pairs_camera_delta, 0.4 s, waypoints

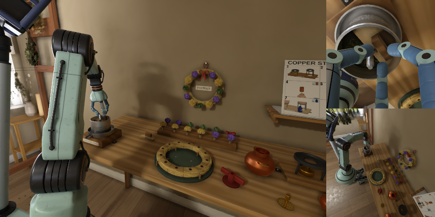R -370 33 892, 4 93 37, 99 -7 7, 26, tips 0 -20 145, 18 10 146, -18 14 147. Base. Camera 456, 3 -96 -28

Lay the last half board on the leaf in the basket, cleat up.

position x=+0 y=-5 z=-1 grip=+11 thumb thumb_x=+0 thumb_y=-8 thumb_z=+1 index index_x=+7 index_y=+5 index_z=+1 middle middle_x=-6 middle_y=+0 middle_z=-1 | base forward=+0 left=+0 turn_left=+0.0
